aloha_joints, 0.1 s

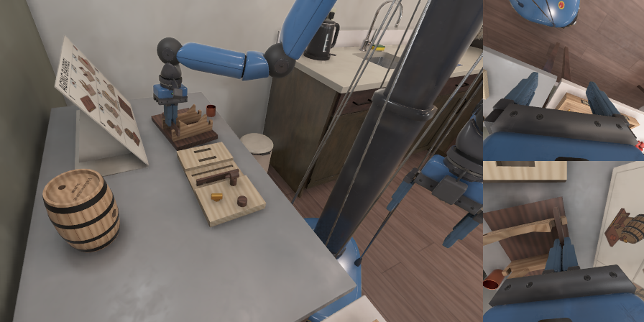R joints 38 14 82 4 -92 56, 452 -484 72, 10 0 -100, 99 -6 10, 6. L joints 2 -27 139 0 -105 0, 281 226 158, 12 0 -99, -3 100 0, 94. Torso joints 831. Base. Camera 763 213 515, -54 -56 -63, -77 63 9
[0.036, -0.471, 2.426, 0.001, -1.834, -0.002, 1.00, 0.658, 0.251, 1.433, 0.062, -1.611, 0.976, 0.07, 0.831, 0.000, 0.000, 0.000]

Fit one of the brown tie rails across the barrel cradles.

[0.017, -0.460, 2.424, -0.004, -1.846, 0.015, 1.00, 0.647, 0.288, 1.325, 0.032, -1.587, 0.983, 0.00, 0.830, 0.000, 0.000, 0.000]
